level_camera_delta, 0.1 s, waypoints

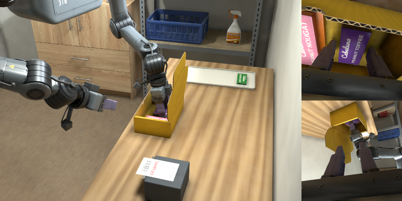R -147 555 901, 46 58 67, -83 1 56, 33. L 41 764 1174, 20 98 -6, 29 0 96, 64. Base. Camera 784, -1 52 85, 100 2 0

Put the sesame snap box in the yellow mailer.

R500500500 L495447501500500500500 B500500500
